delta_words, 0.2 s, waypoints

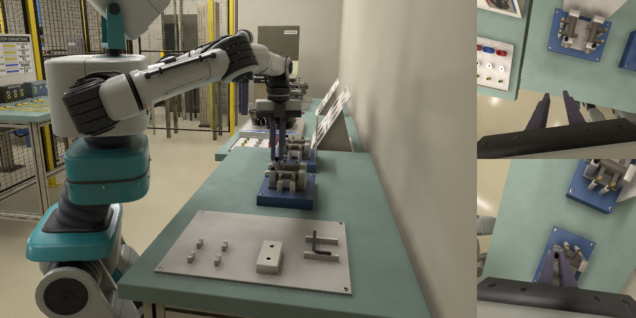R 115 331 1179, 0 100 -2, 100 0 3, 12. L 18 254 1520, 0 100 0, 17 0 -99, 34. Base. Camera 1282, 0 28 96, 100 0 0

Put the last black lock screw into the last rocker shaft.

R near 1 cw 1 open 6 L right 0 tipaway 0 B500500500
